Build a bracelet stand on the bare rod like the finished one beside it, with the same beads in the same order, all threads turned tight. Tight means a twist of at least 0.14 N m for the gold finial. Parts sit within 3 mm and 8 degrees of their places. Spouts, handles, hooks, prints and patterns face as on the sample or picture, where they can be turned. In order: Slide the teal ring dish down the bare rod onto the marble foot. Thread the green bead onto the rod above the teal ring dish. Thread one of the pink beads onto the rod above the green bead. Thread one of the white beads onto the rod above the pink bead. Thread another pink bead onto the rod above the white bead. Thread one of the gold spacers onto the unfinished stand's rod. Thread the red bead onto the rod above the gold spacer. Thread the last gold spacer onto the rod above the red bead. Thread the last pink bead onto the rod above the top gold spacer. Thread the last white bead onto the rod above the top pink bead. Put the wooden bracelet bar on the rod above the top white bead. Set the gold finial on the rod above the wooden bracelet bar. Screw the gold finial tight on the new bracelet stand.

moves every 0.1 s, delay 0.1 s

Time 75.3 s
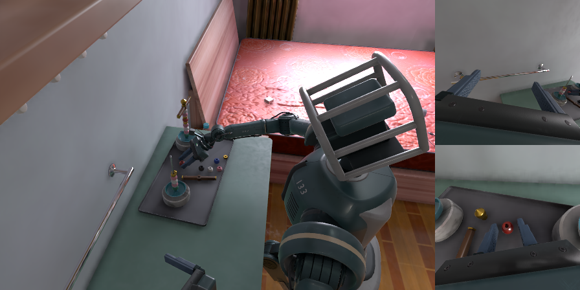C543 R457747486424562479474500597042e574702495 L460655315415513551552516584110e531718273

R500500501500500500460
R500500500500500500460
R500500500500500500463
hold
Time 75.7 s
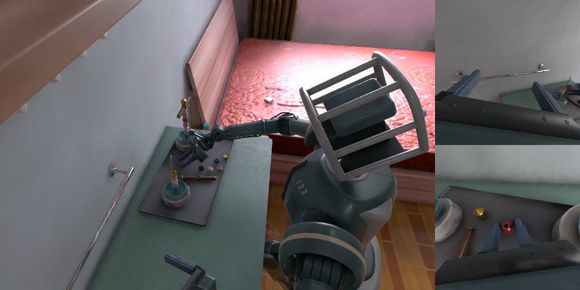C543 R457747486424562479474500597028e574702495 L460655315415513551552516584110e531718273

R500500500
hold
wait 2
R500491500
R500480499
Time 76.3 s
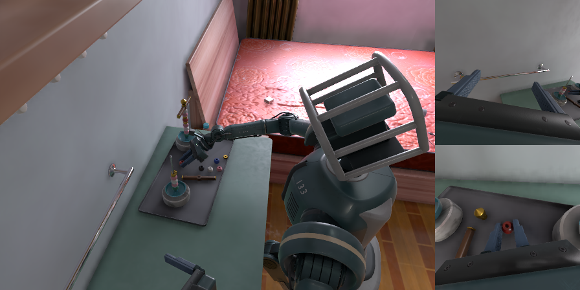C543 R457747486424562479474501597024e574702495 L460655315415513551552516584110e531718273

R500469495501499500500
R500463488500498500500
R501458479500496500500
R501456472500495500500
